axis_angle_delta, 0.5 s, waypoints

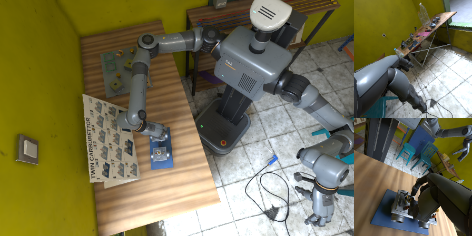R 557 -154 119, 0 1 -100, -56 83 1, 2, tips 17 33 108, 25 59 109, 6 43 74, -13 40 66. L 424 509 239, 1 0 -100, -64 -77 0, 96, tips 17 13 122, 29 -106 123, 6 -107 125, -18 -107 121. Base. Camera 710 148 1064, -27 -28 -92, -65 75 -3

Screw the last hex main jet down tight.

right position: -0.4 0.1 0.0; rotation: -0.02 0.00 1.00 42.6; gripper: 0.2; thumb: 0.0 0.0 0.0; index: 0.0 -0.1 0.0; middle: 0.0 0.1 -0.1; ring: 0.0 0.0 0.0
left position: 0.0 0.0 0.0
